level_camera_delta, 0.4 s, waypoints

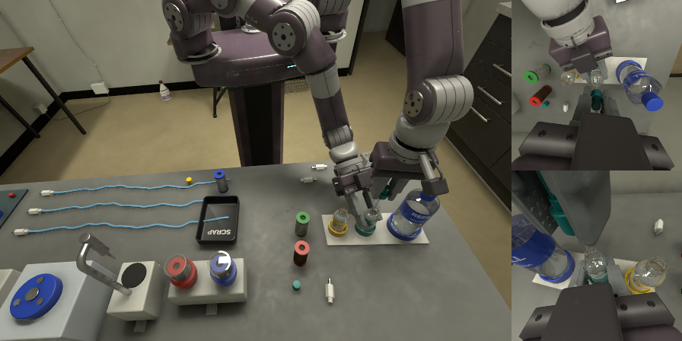R 243 541 297, 27 55 -79, -94 -2 -33, 34. L 245 434 301, -1 100 -1, 99 1 -16, 21. Base. Camera 596, -5 75 66, 100 7 0

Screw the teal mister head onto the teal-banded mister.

R500500500500500500466 L501539495499500500480 B500500500
